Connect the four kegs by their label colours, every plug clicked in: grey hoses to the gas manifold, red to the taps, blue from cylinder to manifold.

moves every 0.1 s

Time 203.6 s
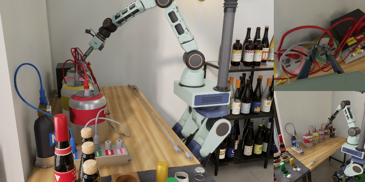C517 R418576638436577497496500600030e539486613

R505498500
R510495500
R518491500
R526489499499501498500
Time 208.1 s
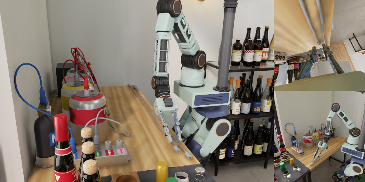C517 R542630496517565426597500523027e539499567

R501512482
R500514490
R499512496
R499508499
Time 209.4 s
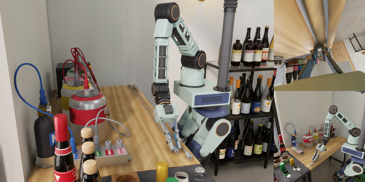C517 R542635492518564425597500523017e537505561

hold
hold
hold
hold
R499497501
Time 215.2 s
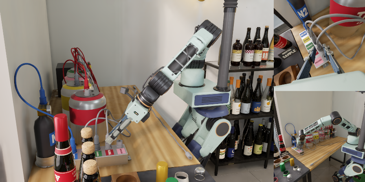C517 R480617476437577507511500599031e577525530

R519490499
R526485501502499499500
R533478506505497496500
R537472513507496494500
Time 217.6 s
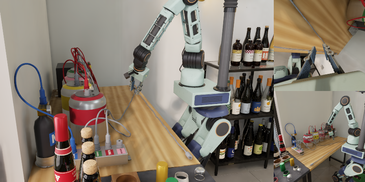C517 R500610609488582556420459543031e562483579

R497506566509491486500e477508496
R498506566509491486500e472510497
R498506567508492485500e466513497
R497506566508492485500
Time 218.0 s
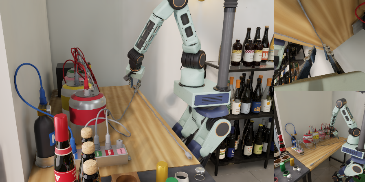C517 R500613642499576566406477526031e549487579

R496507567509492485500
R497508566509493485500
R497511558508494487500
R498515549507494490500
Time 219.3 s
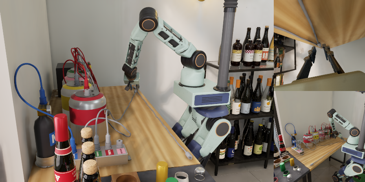C517 R498627677509563577401500512030e516512577

R501503518
R502505524500498500500
R502507525500498500500
R502509518
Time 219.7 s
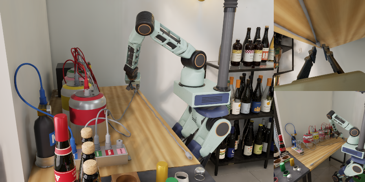C517 R499629687507563577400500510028e511518579

R499510510500499500500
R494506505
R489502502
R488501501
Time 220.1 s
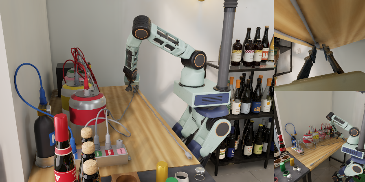C517 R497632689507563577400500509028e508522580

R492502501
R496507500
R500510500
R500507500
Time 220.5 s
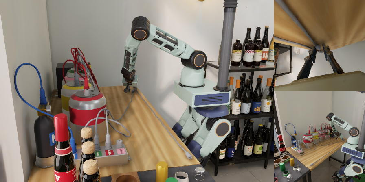C517 R495635690507563577400500509028e506524581

R500503499
R500503499499500500490
R500503500499500500490
R500503500499500500490
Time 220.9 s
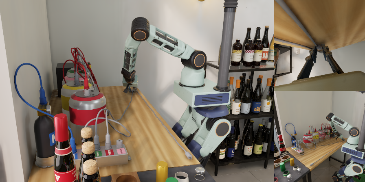C517 R495635690507563577400500509018e506524581

R499502500499500500481
hold
hold
hold
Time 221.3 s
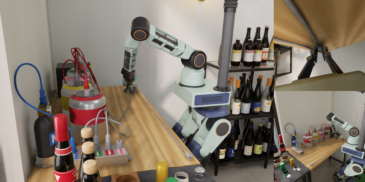C517 R495635690507563577400500509017e506524582

hold
hold
hold
R499497499
R499489498
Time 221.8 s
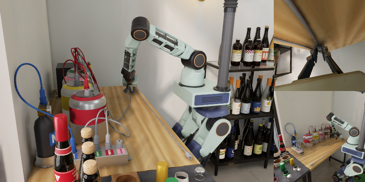C517 R494635690507564577400500509016e507523582

R500478494499500501500
R499470487498501502500
R497468472495504504500
R495470459492506505500
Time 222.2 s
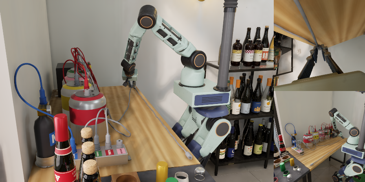C517 R494625685506566575401498510016e517506586

R494471448490506506500
R493473440489507508500
R493475439489508508500
R493475438488508508500
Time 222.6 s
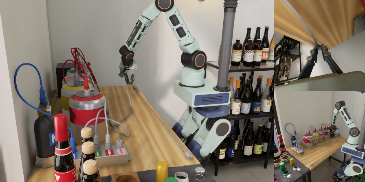C517 R491612662505577564403489520016e539488592

R493475438487508508500
R494475438487508508500
R494476439488507507500
R494475438488507508500
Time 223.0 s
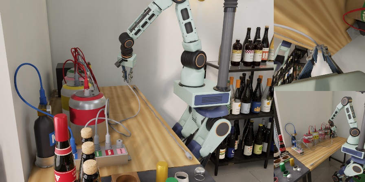C517 R489600632500588547408482535016e555480597

R494475438487508508500
R494476439487508508500
R494476438487508508500
R495476439488507508500
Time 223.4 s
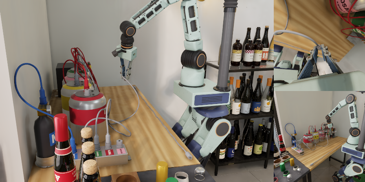C517 R486589605493595530416478549016e565477601

R496477440488507508500
R496477440488507508500
R495477440487507508500
R496478441487507508500
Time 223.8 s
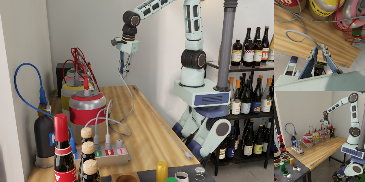C517 R485578578483597514424478561016e570477603

R497478441488507508500
R497478441488507508500
R496477440487507509500
R496478441487507509500
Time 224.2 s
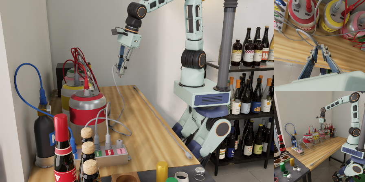C517 R483568552471596499434481573016e571476602

R496479442488507508500
R493482445488507508500
R485487453488507509500
R476493462488507509500
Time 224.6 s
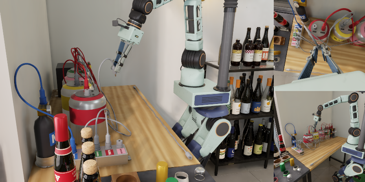C517 R480560528459590487446487583016e570477597

R465499471487506509500e492505482
R457504478487506509500e489506480
R457507484489506508500
R461508489491506507500
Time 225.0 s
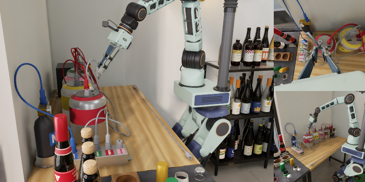C517 R463562517447581477455496589016e564480588

R472510492494504505500
R483511495496502504500
R490509498
R496505500
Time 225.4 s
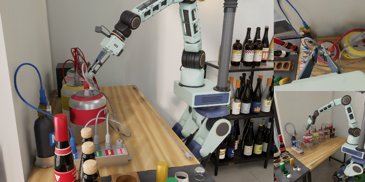C517 R454566514441577473459500591016e561482583

R499503501
hold
hold
hold
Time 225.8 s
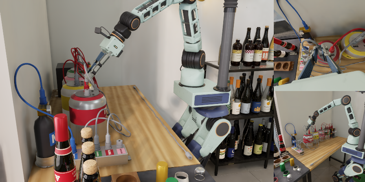C517 R454566514441577473459500591016e560482583

R499505501
R499511501499500499500
R500514501
R500513501
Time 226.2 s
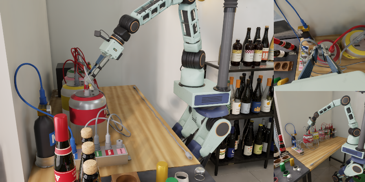C517 R454570514442577473459501591016e559483582

R500512500
R500511500
R500515501502500498500
R501523501503500496500
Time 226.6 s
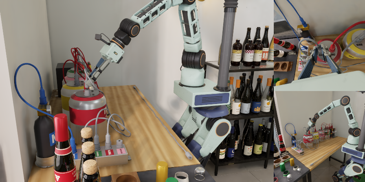C517 R454573514442576472458502591016e558483581

R501528501503501494500
R502532502504501493500
R502533502
hold
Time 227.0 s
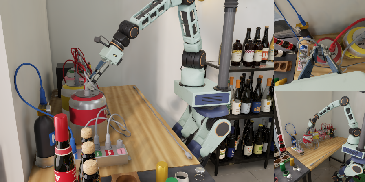C517 R454576514442577472459502591016e557484580

hold
R501515501503500497500
R500503501502500500514
R500500501501500500500
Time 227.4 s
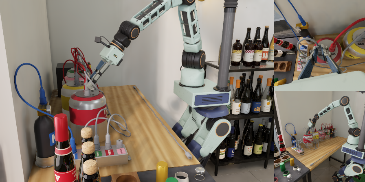C517 R454576514442577473459501591017e558484580

hold
R500498500
hold
hold
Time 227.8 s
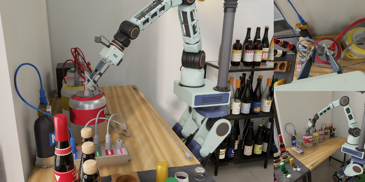C517 R454576514442577473459501591030e558484580

hold
R504498502
R509495504
R516491507
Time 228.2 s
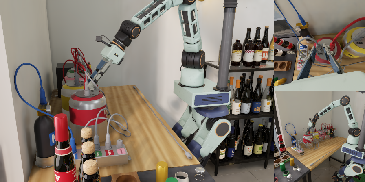C517 R456575515442577473459501591030e560483581

R523489509499501498500
R531491511496504494500
R536494513492506489500
R540497512489509484500
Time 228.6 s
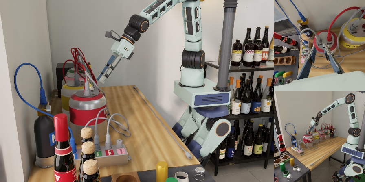C517 R468571520447580471464510593030e567479591

R542501512486512481500
R543506508485513480500
R543509503484514479500
R540514496485515480500
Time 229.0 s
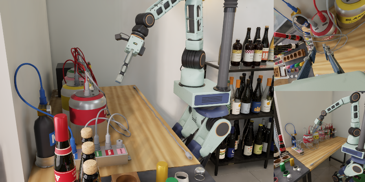C517 R485572524462585462485534593030e573476602

R539520490485515480500
R536524485486515480500
R534525484488516480500
R536526482489517480500
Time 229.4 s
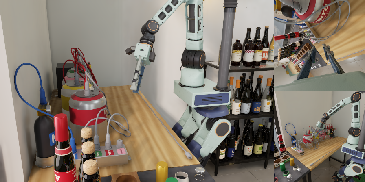C517 R504582518479584450525554580030e573476602

R536525482490517481500
R535525482491516480500
R535525482491515479500
R535526481492516478500
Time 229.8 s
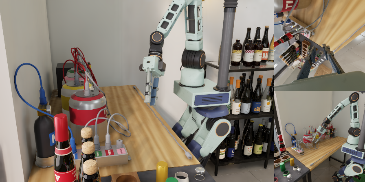C517 R520594510491581442560551562030e571477597

R535525482493515478500
R535525482493514477500
R536526482493514476500e486509471
R535526482493513476500
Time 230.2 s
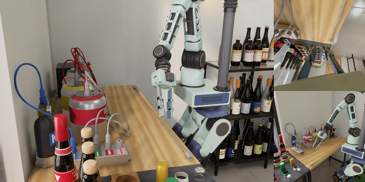C517 R535605502504576435586530541030e565480587

R535527481493512476500
R530528483494510479500
R524529486494507484500
R516529489496505489500
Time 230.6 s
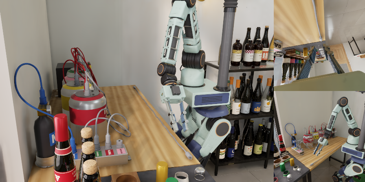C517 R549617495516567427597505525030e556489570

R508527492498503494500
R504520496
R502513498
R500506499
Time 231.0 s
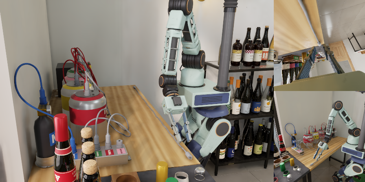C517 R551626493517564425597500523030e552496561

hold
hold
hold
R502502491
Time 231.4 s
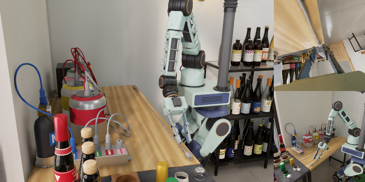C517 R551627492517564425597500523030e551496560

R504505482500500500497
R506508476
R505509476
R504512482
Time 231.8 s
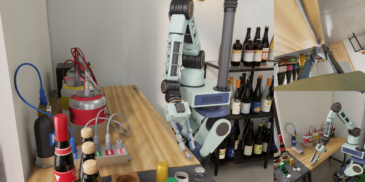C517 R553630483518565426597500523027e552500555

R502514490
R501512496
R500509499
R500505500
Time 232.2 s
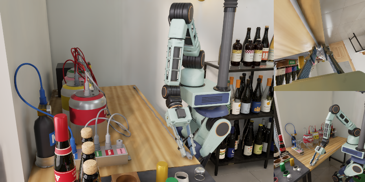C517 R553635480517564425597500523027e551505550

hold
hold
R500503500500500500490
R500503500500500500490
R500503500501500500490
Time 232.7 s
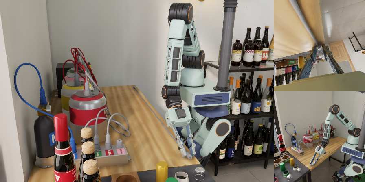C517 R554635480518564425597500523020e551505550

R500502501501500500480
hold
hold
R500502501
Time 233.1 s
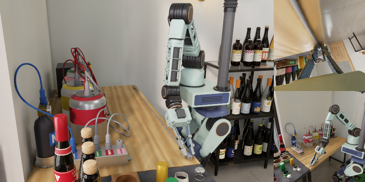C517 R553635480518564425597500523016e551505550

hold
hold
hold
R500497501
R499491501
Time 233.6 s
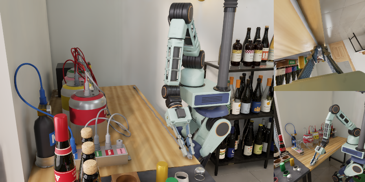C517 R553634480518564425597500523016e551505551

R497481500
R493475501500500501500
R484476502501499501500
R476479502501498502500
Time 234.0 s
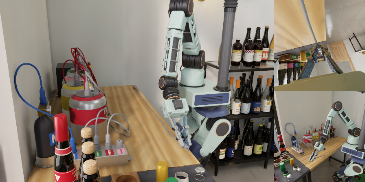C517 R548624481517565426597501524016e552498558

R469484502502497503500e496491515
R464488503503496505500
R463490503504494507500
R461489502505493508500
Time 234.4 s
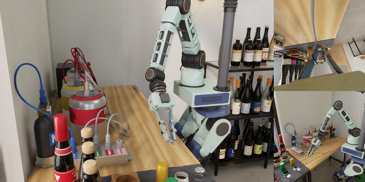C517 R533619482518570431595507531016e549495564

R460488502507492509500
R462488501508491511500
R461487500510489513500
R462486499513487514500
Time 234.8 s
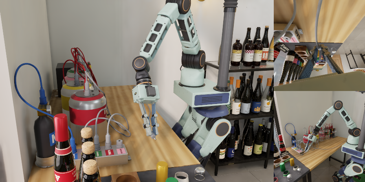C517 R516613482514581444586517547016e549494565

R463486499516486516500
R464485497519485518500
R467485496523484521500e524516467
R470486494526484525500e530522461
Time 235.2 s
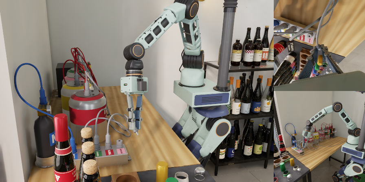C517 R500606481499596473567521572016e557498555

R475490493530483530500e537530456
R480494493533483533500
R486499493532484534500
R491505495527486531500
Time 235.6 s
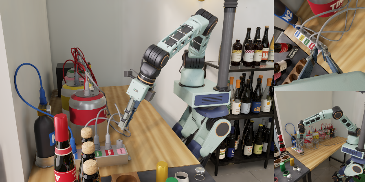C517 R491604478454588512539508592016e573514537

R494509498519490522500
R496511499511494513500
R497510501505497505500
R499507501
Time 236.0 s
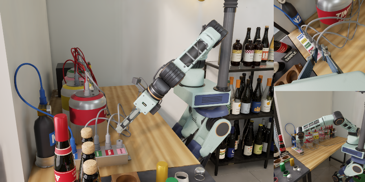C517 R489608478439577520531500595016e583525529

R499503502
hold
hold
hold
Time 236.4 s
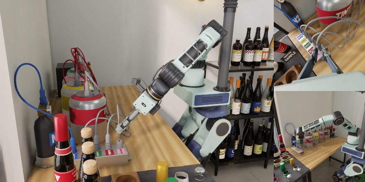C517 R489608478439577520531500595016e583525529

R500506500
R499511500499500500500
R499514500
R500514501
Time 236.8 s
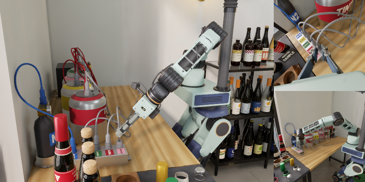C517 R489613478439577519531501595016e582527529

R500512500
R501511500
R500516500499500498500
R501522500499500496500
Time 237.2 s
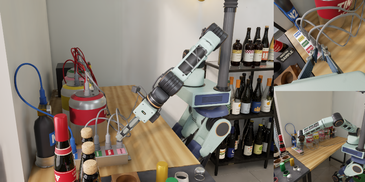C517 R489616478439577518531502595016e582529528

R502525500500500496500
R503531500500500495500
R502531500
hold
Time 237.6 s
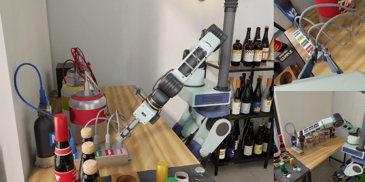C517 R489618478439577518531502595016e582530527

R502527500500500494500
hold
R502525500
R501516500501500497500
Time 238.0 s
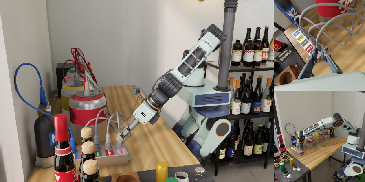C517 R489618478440578518531502595016e581530527

R501504500501500500514
R500501500501500500500
R499498500
hold
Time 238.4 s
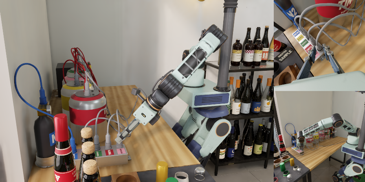C517 R489618478439577519531501595030e582530527

R501500499500500500500
hold
R500500500
hold
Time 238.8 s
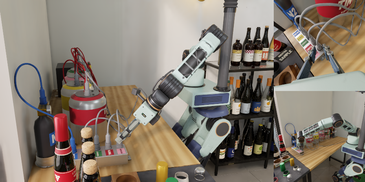C517 R489618478439577519531501595030e582530527

hold
R504498499
R509495497
R517489496
